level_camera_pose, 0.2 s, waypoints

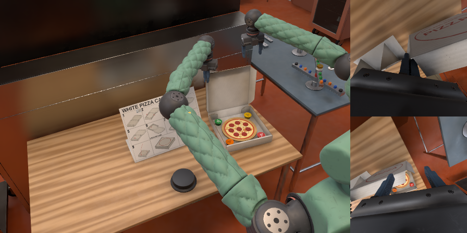R 373 830 1460, 9 99 7, 99 -10 14, 80. L 118 924 1363, 2 100 -9, 93 -5 -35, 2. Base. Camera 2023, -4 65 76, 100 6 0
R593708615509599507599490514080 L530731591502600491593495465002 B500500500

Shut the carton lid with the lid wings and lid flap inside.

R595713618505600501600495496080 L530731591502600491593495465001
